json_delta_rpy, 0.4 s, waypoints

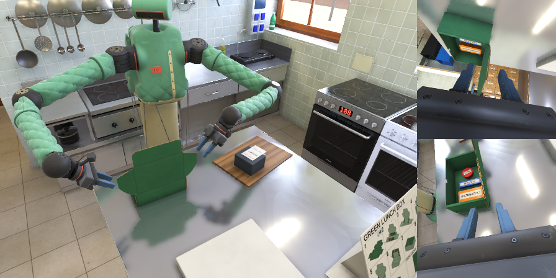R 854 -403 196, -9 71 -69, 99 12 0, 36. L 800 2 197, 9 -71 -70, 99 12 0, 47. Base. Camera 1715 -340 938, -76 31 -57, 37 93 1

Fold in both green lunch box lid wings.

{"right": {"position": {"x": 0.2, "y": -0.1, "z": -0.2}, "rotation": {"roll": 0.2, "pitch": 0.3, "yaw": 0.0}}, "left": {"position": {"x": 0.1, "y": 0.1, "z": -0.3}, "rotation": {"roll": 0.1, "pitch": 0.0, "yaw": 0.2}, "grip": 0.37}, "base": {"forward": 0.0, "left": -0.2, "turn_left": 0.0}}
